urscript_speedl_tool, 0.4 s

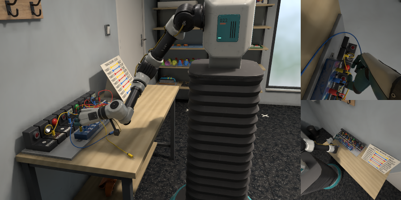R -353 491 1066, -60 42 68, -77 -8 -64, 11, tips 17 29 106, 17 66 107, 7 43 74, -10 41 66, -21 39 60. Base. Camera 1307, -1 34 94, 100 3 0

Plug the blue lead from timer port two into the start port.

speedl(in_tool([-0.027, 0.003, -0.035, 0.00, 0.00, 0.00]), a=5)
rq_move(224)
set_thumb([0.000, 0.000, 0.000])
set_index([0.000, 0.000, 0.000])
set_middle([0.000, 0.000, 0.000])
set_ring([0.000, 0.000, 0.000])
set_little([0.000, 0.000, 0.000])
set_base([0.000, 0.000, 0.000])
